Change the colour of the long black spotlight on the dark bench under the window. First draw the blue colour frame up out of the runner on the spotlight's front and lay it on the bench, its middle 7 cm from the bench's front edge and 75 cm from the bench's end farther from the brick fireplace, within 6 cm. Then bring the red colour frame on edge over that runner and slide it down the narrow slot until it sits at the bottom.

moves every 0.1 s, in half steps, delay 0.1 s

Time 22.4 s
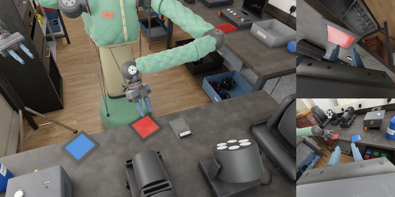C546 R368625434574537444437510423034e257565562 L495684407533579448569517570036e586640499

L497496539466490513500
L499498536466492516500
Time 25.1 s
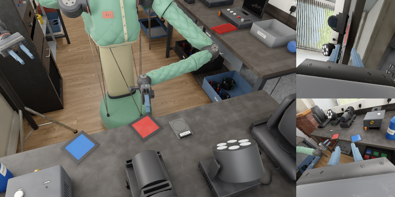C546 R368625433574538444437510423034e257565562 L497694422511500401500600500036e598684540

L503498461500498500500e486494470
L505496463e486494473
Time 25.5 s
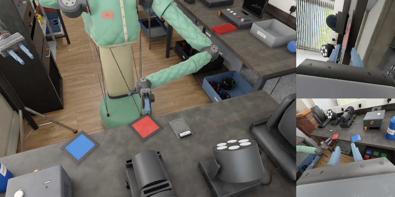C546 R368625433574538444437510423034e257565562 L497694413513500401500600500036e596683535

L501498496
hold
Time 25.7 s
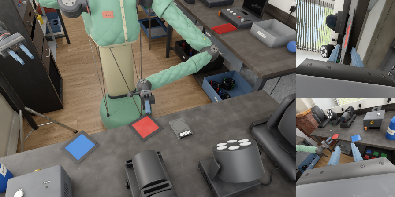C546 R368625433574538444437510423034e257565562 L498695411513500401500600500036e596683535

L500496503500498500464
hold
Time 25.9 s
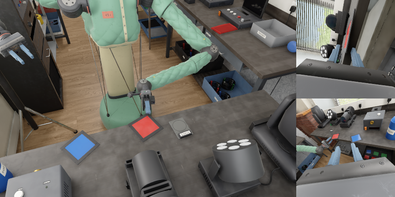C546 R368625433574538444437510423034e257565562 L498695411513500401500600500036e595683535

L500498503
hold
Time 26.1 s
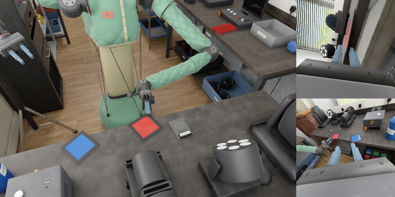C546 R368625433574538444437510423034e257565562 L497694411513500401500600500013e595683534

hold
L502488504
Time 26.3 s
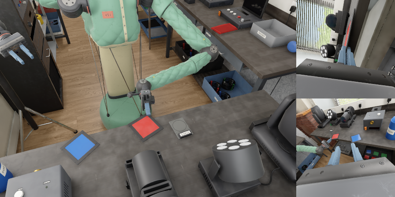C546 R368625433574538444437510423034e257565562 L497695411513500401500600500003e595683534

L501478506
L501466506
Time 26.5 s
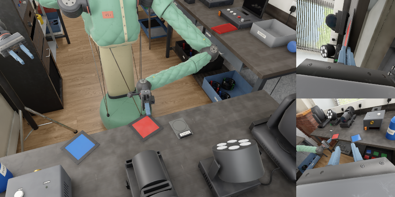C546 R368625433574538444437510423034e257565562 L498694411513500401500600500003e595683534

L499458507
L501462506e503484490
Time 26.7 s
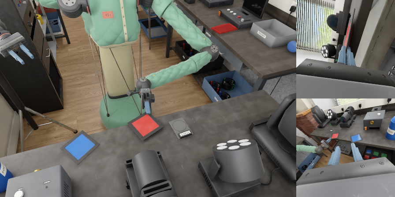C546 R368625433574538444437510423034e257565562 L497691412513500401500600500003e596682534

L501472506e503486490
L500484503
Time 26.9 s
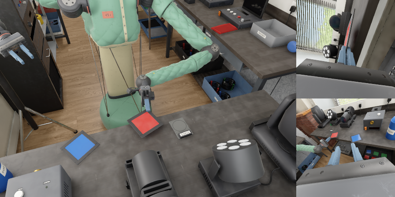C546 R368625433574538444437510423034e257565562 L497687412513500401500600500003e597680533

L500494503
hold
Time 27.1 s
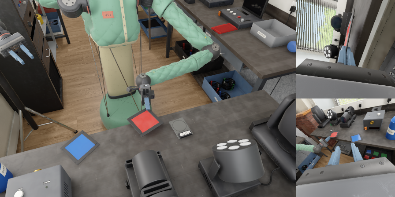C546 R368625433574538444437510423034e257565562 L497686412513500401500600500003e597680533

hold
L503492497502504504500
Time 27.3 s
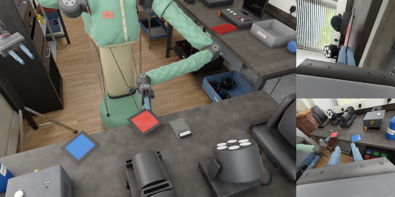C546 R368625433574538444437510423034e257565562 L497686412514500401500600500003e597680533

L500486490508508506500
L499478479515512510500
